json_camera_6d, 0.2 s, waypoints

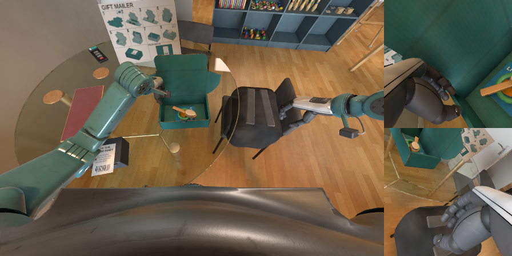R 363 -31 486, 0 47 88, -57 -72 39, 24, tips 15 27 124, 21 66 125, 4 66 125. L -137 -129 563, 0 47 88, -5 88 -47, 20, tips 15 -29 124, 21 -64 125, 4 -65 125. Base. Head 0 62. Camera 564, 0 -47 -88
{"right": {"position": [0.363, -0.031, 0.486], "rotation": [-0.818, 0.507, -0.271, -0.575, -0.720, 0.388], "gripper": 0.024, "thumb": [0.015, 0.027, 0.124], "index": [0.021, 0.066, 0.125], "middle": [0.004, 0.066, 0.125]}, "left": {"position": [-0.137, -0.129, 0.563], "rotation": [0.999, 0.042, -0.023, -0.048, 0.883, -0.467], "gripper": 0.020, "thumb": [0.015, -0.029, 0.124], "index": [0.021, -0.064, 0.125], "middle": [0.004, -0.065, 0.125]}, "base": [0.000, 0.000, 0.000], "head": [-0.001, 1.080]}

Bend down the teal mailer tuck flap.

{"right": {"position": [0.363, -0.030, 0.485], "rotation": [-0.818, 0.507, -0.270, -0.575, -0.722, 0.386], "gripper": 0.024, "thumb": [0.015, 0.028, 0.124], "index": [0.021, 0.067, 0.125], "middle": [0.004, 0.066, 0.125]}, "left": {"position": [-0.137, -0.129, 0.563], "rotation": [0.999, 0.043, -0.021, -0.048, 0.883, -0.467], "gripper": 0.020, "thumb": [0.015, -0.029, 0.124], "index": [0.021, -0.064, 0.125], "middle": [0.004, -0.064, 0.125]}, "base": [0.006, -0.009, 0.053], "head": [-0.001, 1.079]}
